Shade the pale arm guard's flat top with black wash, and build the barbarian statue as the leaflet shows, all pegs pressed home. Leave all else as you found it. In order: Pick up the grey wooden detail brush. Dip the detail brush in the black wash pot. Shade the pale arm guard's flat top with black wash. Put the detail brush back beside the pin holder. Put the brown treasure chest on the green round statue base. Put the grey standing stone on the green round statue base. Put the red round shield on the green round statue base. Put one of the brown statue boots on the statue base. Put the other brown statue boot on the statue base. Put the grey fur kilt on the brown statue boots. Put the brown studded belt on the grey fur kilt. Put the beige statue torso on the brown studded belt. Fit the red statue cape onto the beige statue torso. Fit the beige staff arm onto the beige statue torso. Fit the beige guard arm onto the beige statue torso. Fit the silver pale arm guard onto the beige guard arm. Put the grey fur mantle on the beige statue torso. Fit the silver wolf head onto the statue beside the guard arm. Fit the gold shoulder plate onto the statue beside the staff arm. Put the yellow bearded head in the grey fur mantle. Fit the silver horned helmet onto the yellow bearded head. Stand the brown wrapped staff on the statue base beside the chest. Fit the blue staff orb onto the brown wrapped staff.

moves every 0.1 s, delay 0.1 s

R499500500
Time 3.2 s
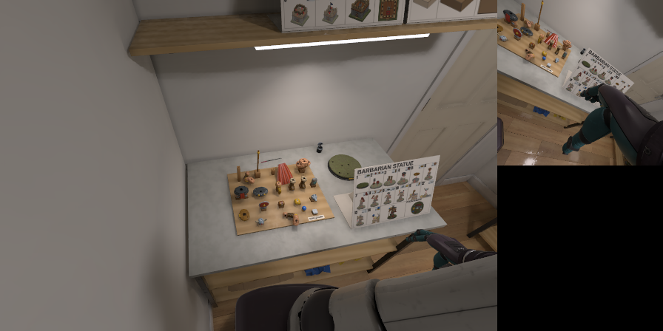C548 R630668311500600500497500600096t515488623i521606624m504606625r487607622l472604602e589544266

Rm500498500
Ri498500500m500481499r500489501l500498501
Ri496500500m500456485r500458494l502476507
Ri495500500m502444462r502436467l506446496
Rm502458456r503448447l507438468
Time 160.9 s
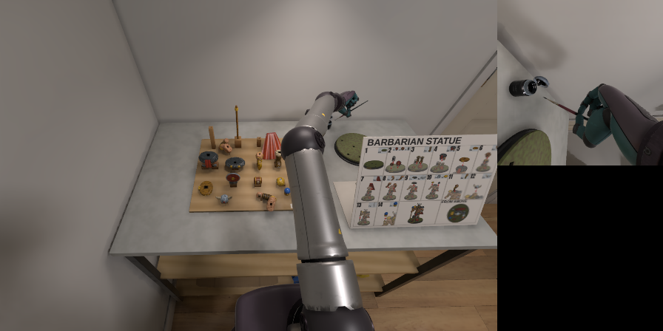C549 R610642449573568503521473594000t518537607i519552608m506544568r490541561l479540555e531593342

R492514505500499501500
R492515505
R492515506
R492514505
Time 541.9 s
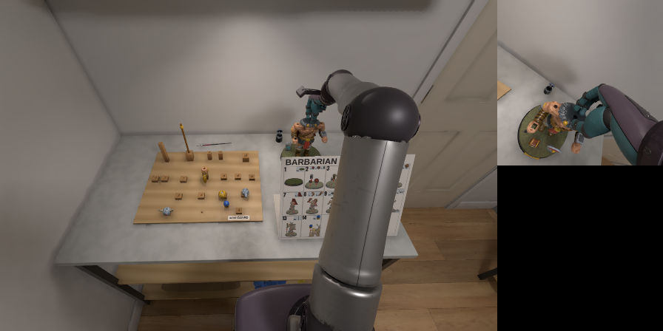C548 R562629429501600502496498600014t515532625i524561626m506561625r490540566l478539560e549549318

hold
R501500499
Ri499500499
hold
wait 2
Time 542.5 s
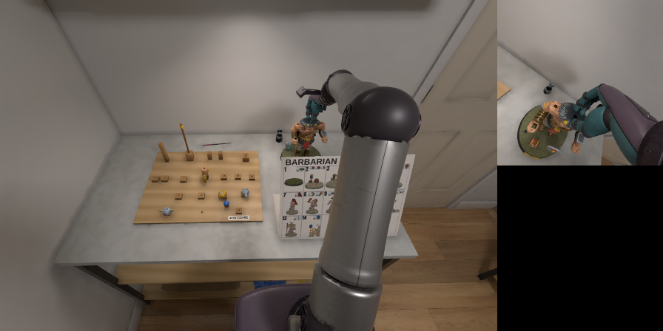C548 R562629429501600502496498600014t515532625i523561625m506561625r490540566l478539560e549549318

R500497498t499500500
R500492498m500502501
R500483499500500499500
R500472499m500499500
R495473495m500499499
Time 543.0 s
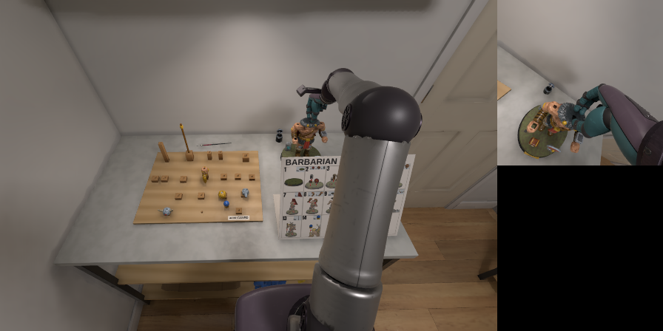C548 R558626430502600502496498600015t515532625i523561625m506563626r490540566l478539560e545550318

R488482489500500498500
R478497481
R468511474500500497500
R460520467500500496500
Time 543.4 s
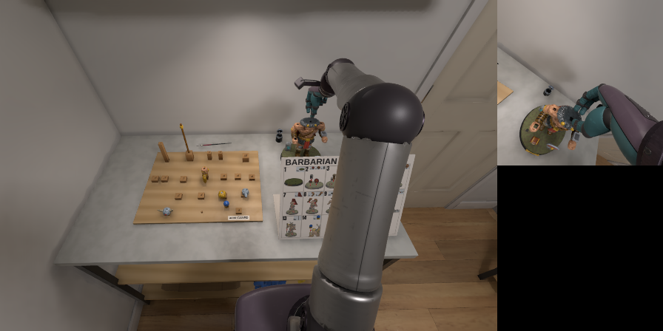C548 R552624425504600502496498600014t515532625i523561625m506562625r490540566l478539560e541546313

R455525462500500495500
R452527460500500495500
R451528459499501495500
R451528459499501496500
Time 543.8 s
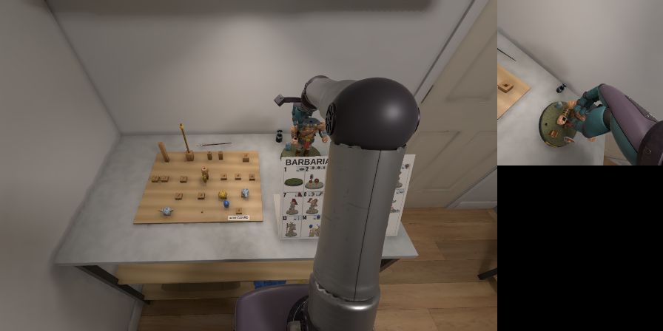C548 R542630413509600502496499600014t515532625i523561625m506562625r490540566l478539560e533539304

R451529459499501496500
R451528459500500495500
R451528459500500495500
R451528459500500495500
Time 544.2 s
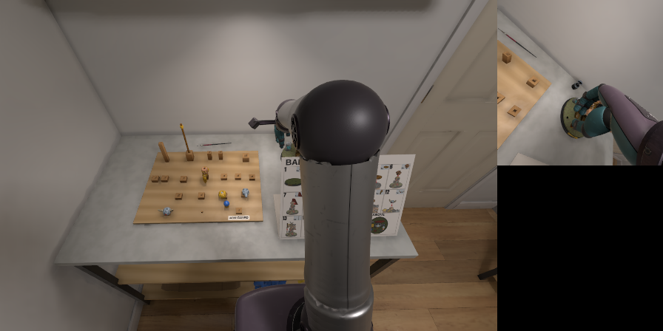C548 R524640398515599501497499600014t515532625i523561625m506562625r490540566l478539560e519538298

R451528459500500495500
R452528460499500495500
R453526461500500496500
R459526465500500496500
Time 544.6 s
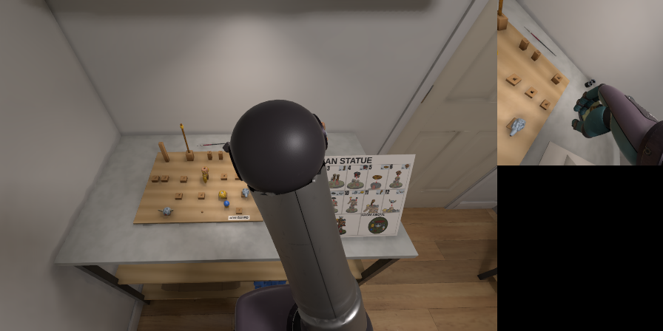C548 R510649387520598501497500600014t515532625i523561625m506562625r490540566l478539560e501541290

R466527470500500496500
R475531479
R485536487499501497500
R493536493
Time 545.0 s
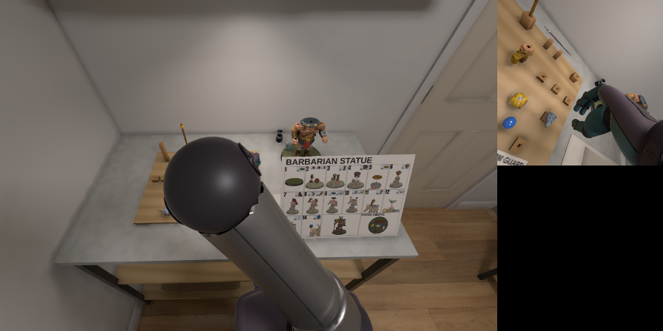C548 R499659378524597501497500600014t515532625i523561625m506562625r490540566l478539560e487548286

R497531496500500498500
R500522498
R501513499
R501507499
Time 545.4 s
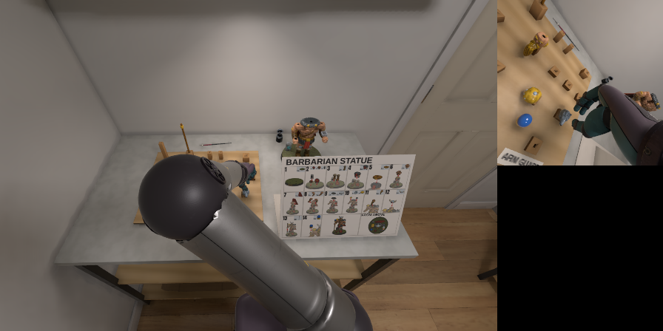C548 R497669376526597500498500600014t515532625i523561625m506562625r490540566l478539560e480554288

hold
hold
hold
hold
hold
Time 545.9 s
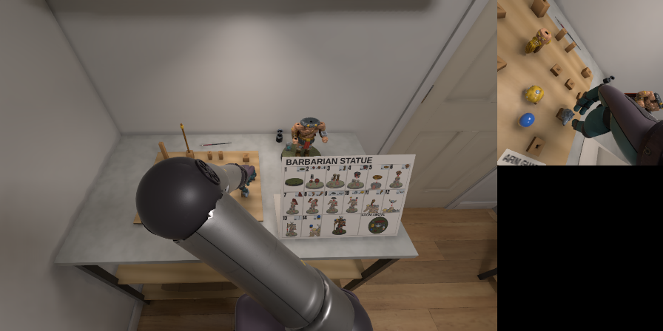C548 R497670377526597500498500600014t515532625i523561625m506562625r490540566l478539560e480555289

hold
R502499499
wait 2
R502503500t500488500i500512500m500512500
R502508500t500482500i500518500m500518500
R501514500
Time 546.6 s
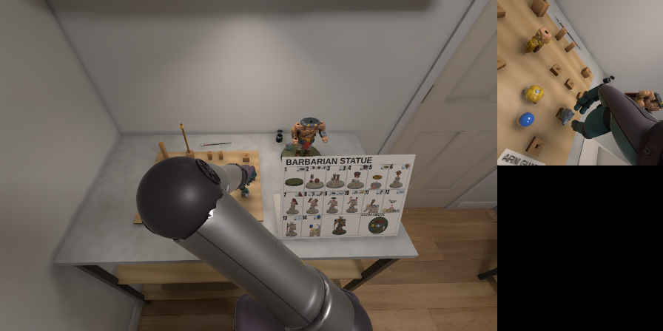C548 R498672377526597500498500600040t514520625i523574625m506575625r490540566l478539560e479556289

R501518499
R501518499
R501515499
R501510499
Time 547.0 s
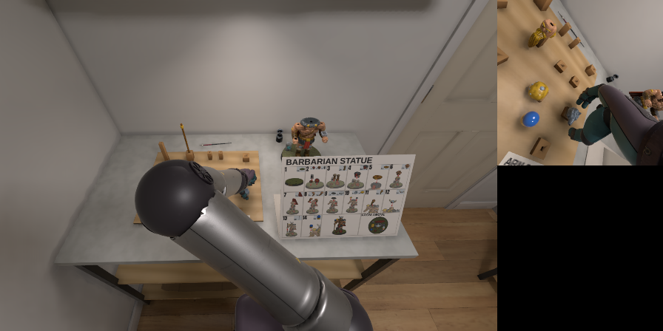C548 R498677377526597500498500600050t514514625i523579625m506580625r490540566l478539560e476560292

R501506499
hold
hold
hold
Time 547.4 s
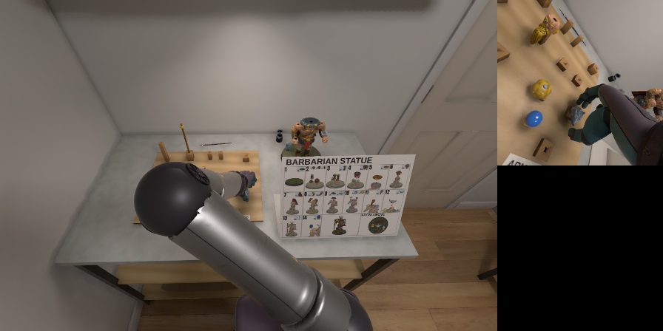C548 R498679377526597500498500600050t514514625i523579625m506580625r490540566l478539560e476561292

Rt501506500i500495500m500495500
hold
Rt500506500m500495500
Rt500505500i500496500m500495500
Rt500504500i500496500m500495500
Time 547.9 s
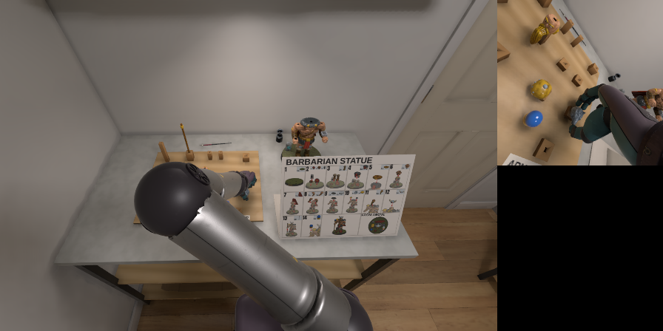C548 R498679377526597500498500600038t515520625i523574625m506574625r490540566l478539560e476561292

Rt500504500i500496500m500495500
Rt500499500i500496500m500495500
Ri500501500m500495500
Rt500506499i500499500m500499500
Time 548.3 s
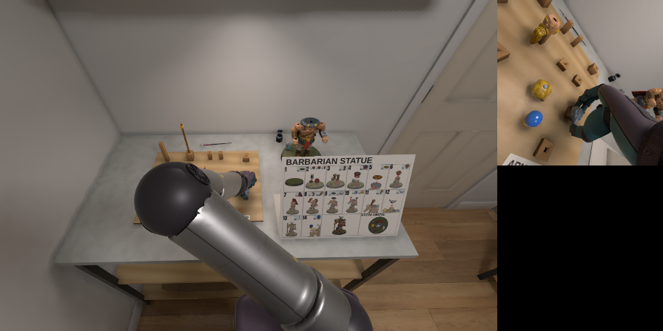C548 R498679377526597500498500600035t515520625i523571625m506568626r490540566l478539560e476561292

Rt501516497i500496499m500497498r500500498l501500498
Rt502522495i499492498m500494497r500500497
Rt501515497i499493499m500494498l501500497
Rt501515497i499492499m500493498r500500497l501500497
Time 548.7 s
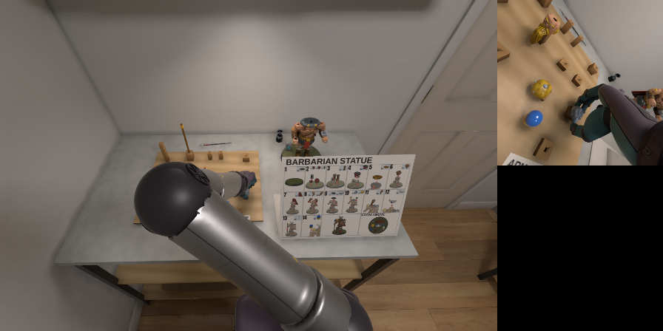C548 R498679377526597500498500600032t515523624i524571625m506569625r490540564l479539557e476561292

Rr500500497
Rt502516496i499492498r500500497l500500498
Rt502517496m499493498r500500497l500500498
Rl500500498
R501494499m500492497r500501497l500501498
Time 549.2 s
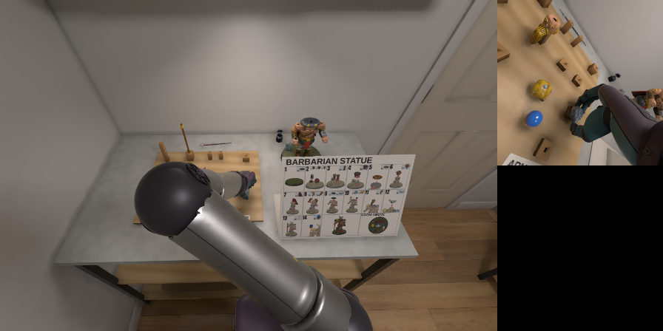C548 R498679377526597500498500600031t515523625i524571625m506569625r490540559l479539554e476561292

R501487500t502518495l500501498
R501474500i499492498
R503463501t502519495r500501499l500501499
R507450503i499491498l500501499
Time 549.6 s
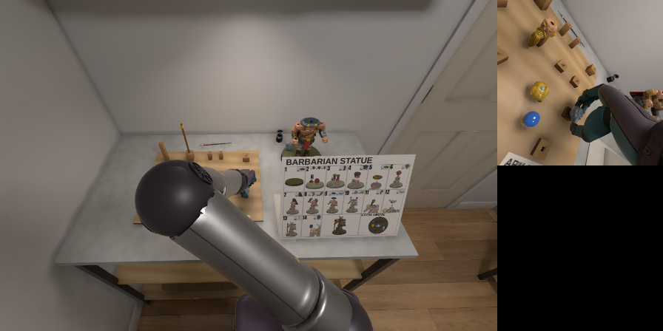C548 R498672377526597500498500600031t515524624i524571625m507569625r490541557l478541552e479556290

R513442507
R523441514t502519495m499491497r499501499l500501499
R533445521500499500500t502520495i499490498
R541453527r500501499
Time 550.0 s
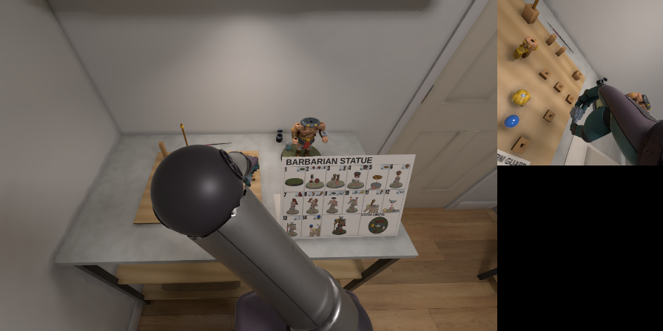C548 R504653381526597501497500600031t515524624i524571625m506569625r490542556l478542551e493544287

R548461531r500501499
R551467533
R553470534
R554471535500499500500
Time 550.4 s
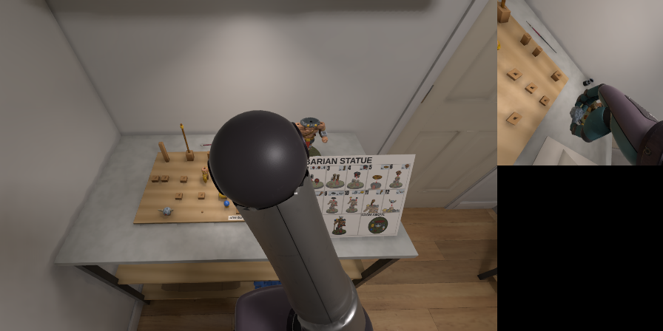C548 R520641392526597500497500600031t515524624i524571625m506569625r490543556l478542551e508539293

R554472535
R555472536
R554473535
R554473535
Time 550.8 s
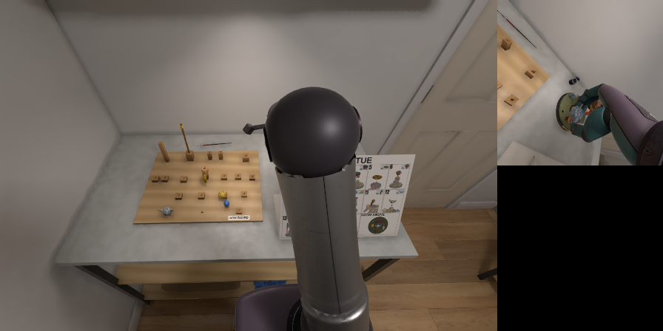C548 R538632404526596500496501600031t515524624i524571625m506569625r490543556l478542551e521538300

R554473535501499500500
R554473535
R554473535
R554473535500499500500
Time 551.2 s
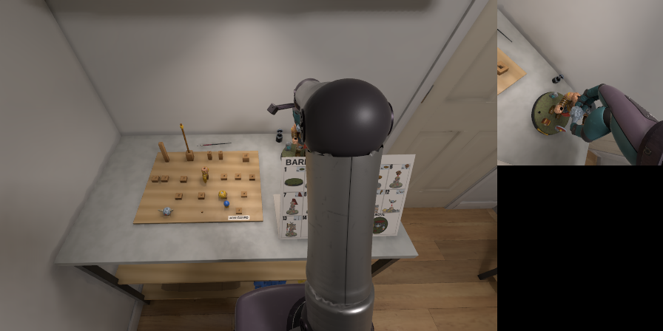C548 R553625415526596501495501600031t515524624i524571625m506569625r490543556l478542551e532540307

R552474534
R547481530
R540491525
R527509517
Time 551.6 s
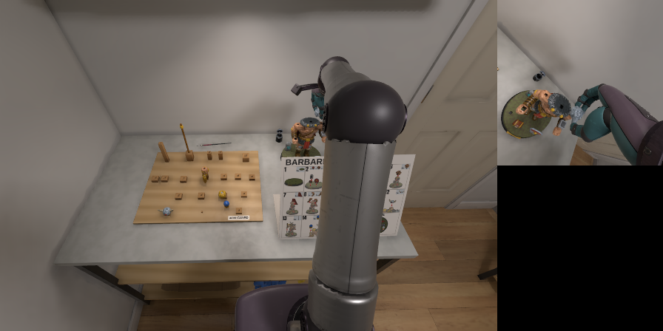C548 R570617426526596500494501600031t515524624i524571625m506568625r490543556l478542551e541546316

R516524509
R506530503
R502526500501499499500
R501517499
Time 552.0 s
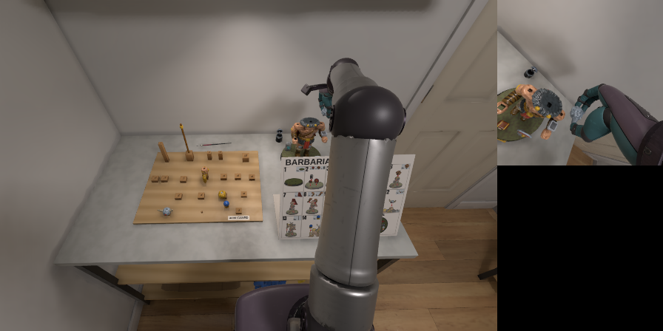C548 R571626431526596501494501600031t515524624i524571625m506568625r490543556l478542551e541552321

R501510499
hold
R500502499
hold
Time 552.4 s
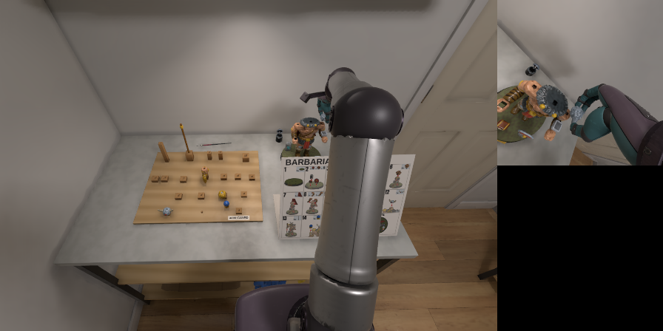C548 R572630431527596501493500600031t515524624i524571625m506568625r490543556l478542551e541552321

hold
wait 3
R501501499499500501500
R501503499
R502505499498500501500
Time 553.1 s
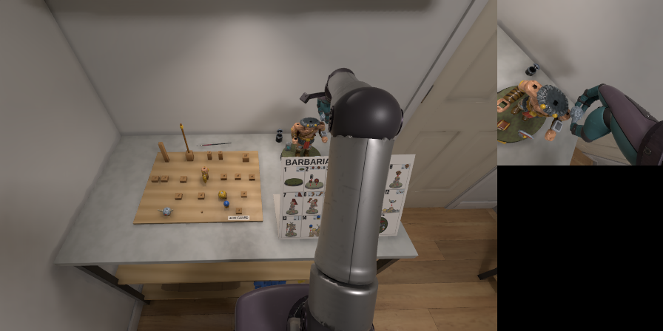C548 R572630431527596501493501600031t515524624i524571625m506568625r490543556l478542551e542552322

hold
R501502498
hold
hold
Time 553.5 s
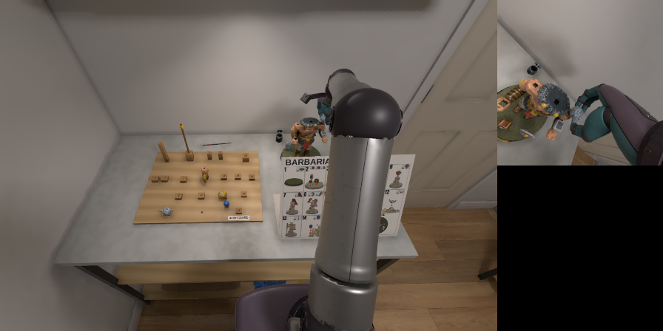C548 R572632431526597499493502600031t515524624i524571625m506568625r490543556l478542551e542553322

R500499499
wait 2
Ri498489497
hold
R499499499
hold
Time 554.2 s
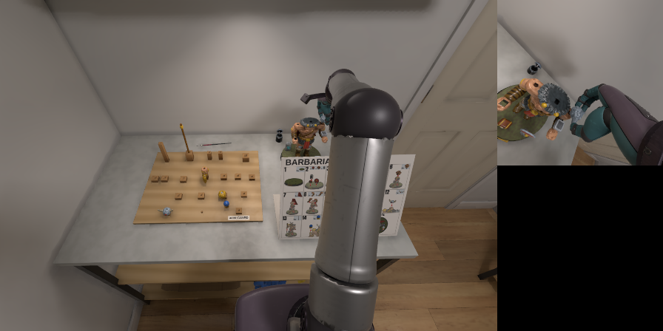C548 R572632431526597500493502600031t515524624i523571625m506568625r490543556l478542551e542553322

hold
hold
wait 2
R501499498500500501500
R501500498
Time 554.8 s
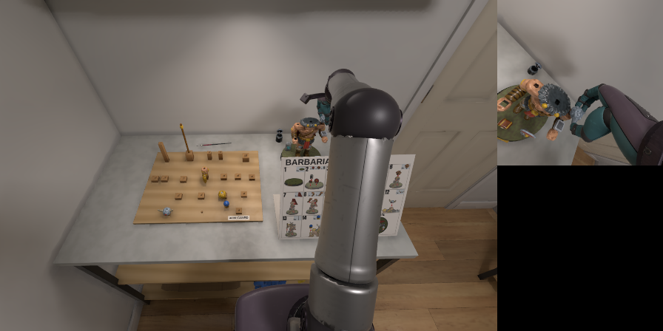C548 R572631431526597499493502600031t515524624i523571625m506568625r490543556l478542551e542553322

R501501498
hold
R500502499
R500502499
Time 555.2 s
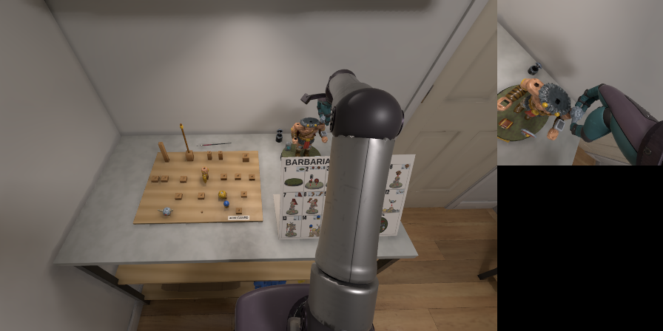C548 R572632431525597499493502600031t515524624i523571625m506568625r490543556l478542551e542553322

R500502499t501520494m501492497
hold
hold
hold
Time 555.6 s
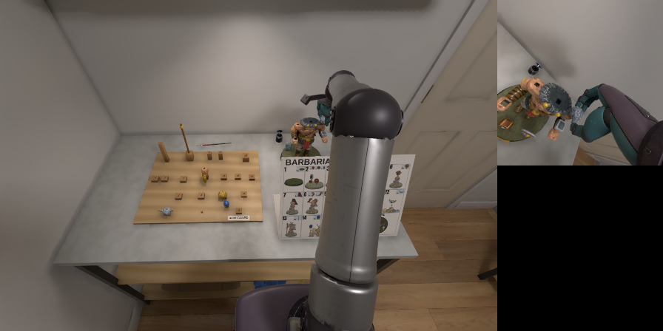C548 R572633431525597499493502600031t515524624i523570625m507568625r490543556l478542551e542553323

hold
R501500499500499500500
hold
R501501499
R500501499
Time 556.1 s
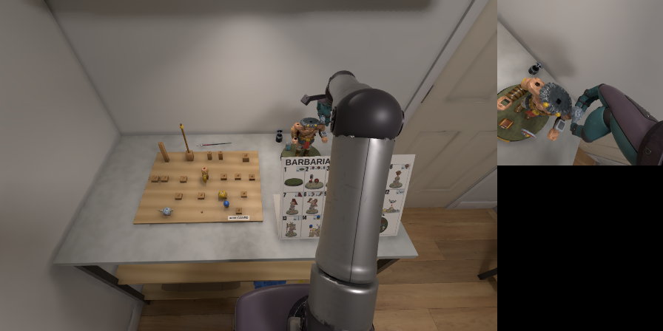C548 R572633431525597500492503600031t515524624i523570625m507568625r490543556l478542551e543553323

R500502499
R500503498
R500503498
hold
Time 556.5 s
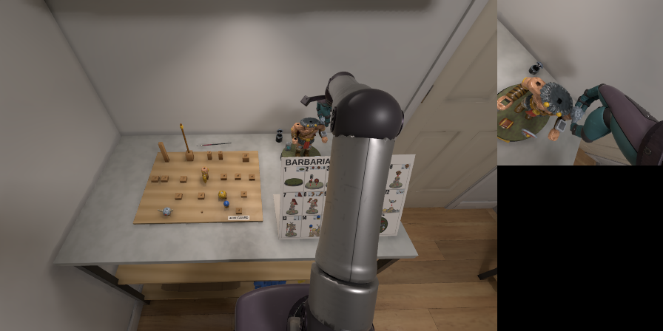C548 R572634431525597500492503600031t515524624i523570625m507568625r490543556l478542551e543554323

R500502499
hold
hold
hold
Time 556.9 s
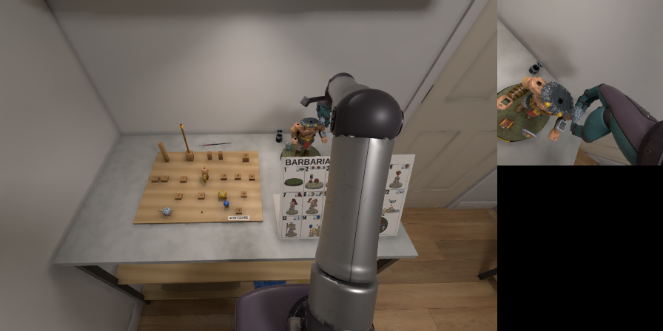C548 R575633430525597500493502600031t514524624i523570625m507568625r490543556l478542551e546552322

hold
Rt502515496i499492498m500494498
Rt500505499i500497499m500498499
Rt500499500i500501500m500501500
Rt500497500i500503500m500503500
Rt500496500i500505500m500505500
Rt501493500i500509500m500509500r500500503l500498504
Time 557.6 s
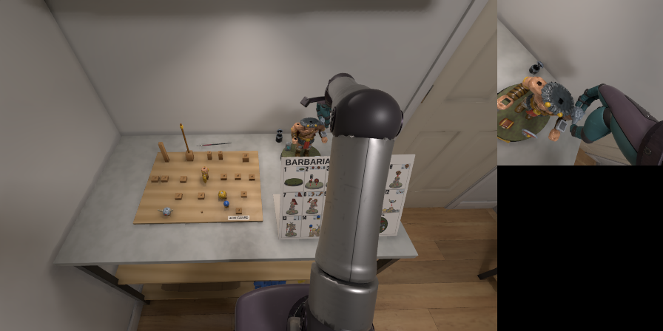C548 R575633430525597499493503600037t514520624i523573625m507571625r490543556l478542551e546552322

Ri500505501m500509501r500499503l500499503
Rt500497500m500505501r500498507l501498506
Ri500499500m500501500r500499503
Rm500499500l500500503
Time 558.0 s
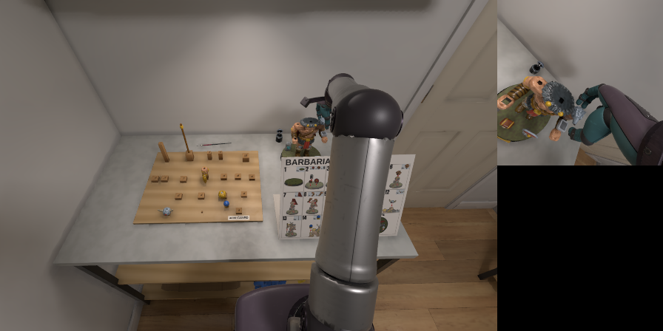C548 R572635431525597499492503600049t515515624i523578626m507579625r490541562l478540556e543554323

R501498499r500500502l500500502
R501493499
R500486499
R500472499500501500500r500500502l501500501
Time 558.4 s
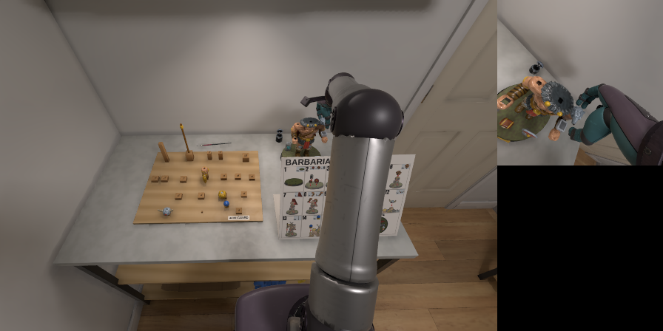C548 R572632431525597500492503600048t515515624i523578625m507578625r490541563l478540558e543553323

R497462497r500500502
R487460492501502500500
R473468485501503500500r500500501l500499501
R460486477500504500500r500499501
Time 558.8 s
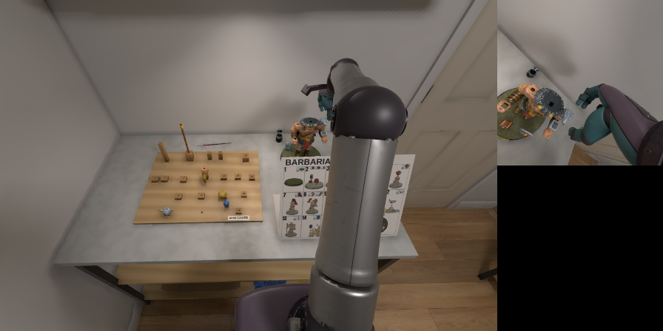C548 R568621429525597500494502600048t515515624i523578625m507578625r490541565l479539559e540549318

R451504473500505500500
R446517470500505500500e460486479
R443522469500504500500
R442523467500504500500
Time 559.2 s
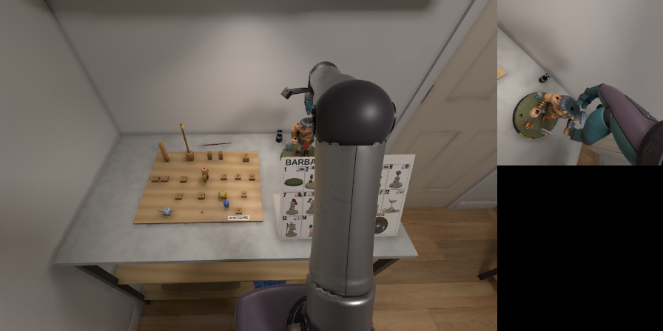C548 R552624417525597498500502600048t515515624i523578625m507578625r490540566l478539560e530542310

R442524467500504499500
R442525467500505499500
R442525468500505500500
R442524467500505500500
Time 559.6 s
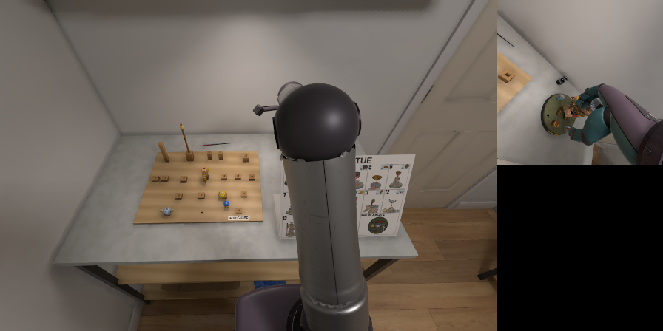C548 R532632407525597497506501600048t515515624i523578625m507578625r490540566l478539560e517541303

R442524467500504500500
R442524467500504500500
R442524468500505500500
R443524468500505500500
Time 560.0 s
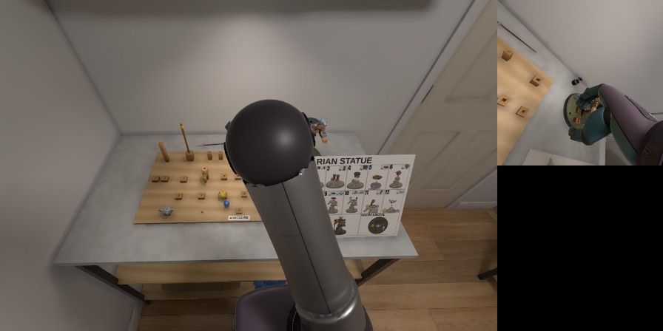C548 R515640398525597496510501599048t515515624i523578625m507578625r490540566l478539560e502542296

R443525468500505500500
R443524467500504500500
R442524467500504500500
R443524468500504500500
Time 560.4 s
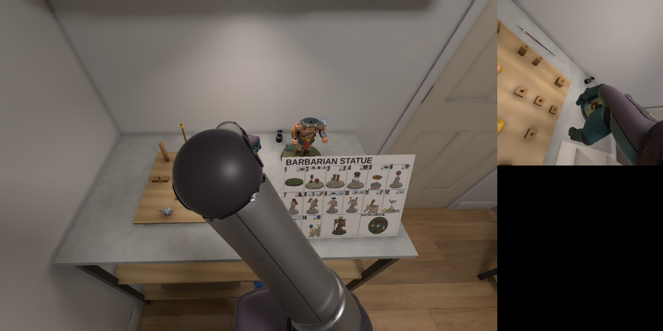C548 R495648387525597495516501599048t515515624i523578625m507578625r490540566l478539560e489547289

R446524470501505500500
R453524473500504500500
R461525478500504500500
R474530485500503500500
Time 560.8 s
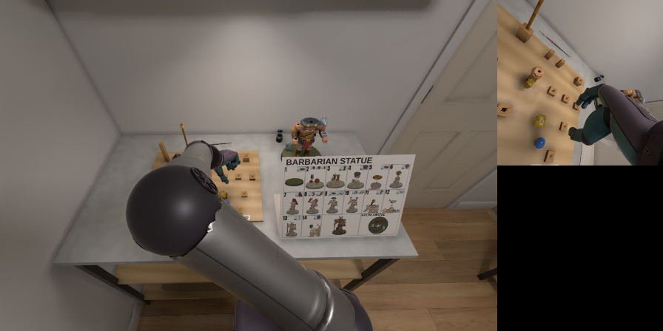C548 R477658378525597494521500598048t515515624i523578625m507578625r490540566l478539560e478555282

R485536491500503500500
R494535495
R498529497500502500500
R500519498
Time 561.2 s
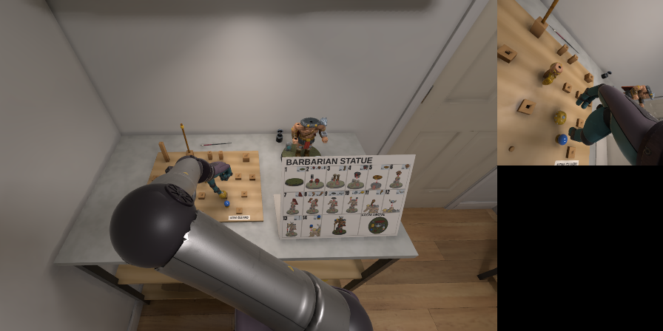C548 R474669376525597493524500597048t515515624i523578625m507578625r490540566l478539560e471562283

R501511499
hold
hold
hold
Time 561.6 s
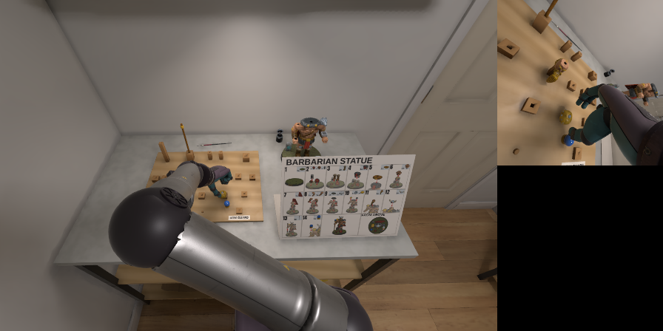C548 R475671376525597493524500597048t515515624i523578625m507578625r490540566l478539560e470564284

hold
hold
hold
R502499499
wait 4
Rt500497501i499504501m499495498
Rt500489502i497514502m498479488
Rt501480500i495522500m499468468
